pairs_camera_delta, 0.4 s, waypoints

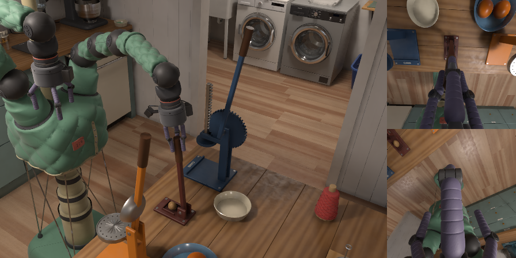R -397 -55 1083, -2 84 54, -54 45 -71, 102. L -50 56 1210, 13 88 46, -5 47 -88, 27. Camera 1008, 2 -84 -54

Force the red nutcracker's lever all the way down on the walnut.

R: position x=+0 y=-1 z=+0 grip=+1 | L: position x=-12 y=-2 z=+7 rotation rx=-0.2 ry=+0.0 rz=-0.1 grip=-8
